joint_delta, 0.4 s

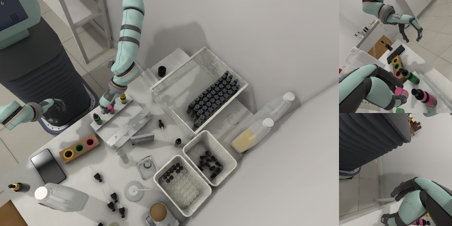R joints 80 54 -77 110 117 -56 -55, 434 -42 91, 29 14 -95, -60 80 -6, 38, tips 13 14 105, 20 64 106, 5 65 105. L joints 93 60 -90 90 137 -51 -37, 550 124 125, 1 0 -100, -14 99 0, 11, tips 12 -26 105, 21 -50 106, 5 -49 105. Torso joints 187. Base. Camera 917 9 928, -23 32 -92, 66 74 9

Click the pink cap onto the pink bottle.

R501500500499501499500501t500500500i500500500m500500500 L520552487574493512523489t502488496i498507498m500505498 B500500500
